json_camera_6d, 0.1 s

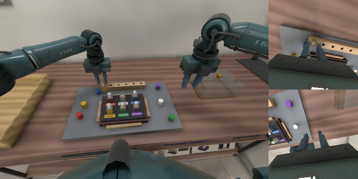R 219 -19 464, 0 70 71, 100 -7 7, 34. L -162 -41 590, 0 70 71, 100 -7 7, 25. Base. Camera 475, 0 -70 -71
{"right": {"position": [0.219, -0.019, 0.464], "rotation": [-0.098, -0.708, 0.699, 0.995, -0.067, 0.072], "gripper": 0.034}, "left": {"position": [-0.162, -0.041, 0.590], "rotation": [-0.097, -0.707, 0.700, 0.995, -0.065, 0.071], "gripper": 0.025}, "base": [0.000, 0.000, 0.000]}

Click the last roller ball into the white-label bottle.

{"right": {"position": [0.219, -0.019, 0.464], "rotation": [-0.098, -0.707, 0.701, 0.995, -0.068, 0.071], "gripper": 0.034}, "left": {"position": [-0.163, -0.034, 0.597], "rotation": [-0.097, -0.707, 0.700, 0.995, -0.066, 0.072], "gripper": 0.025}, "base": [0.000, 0.000, 0.000]}
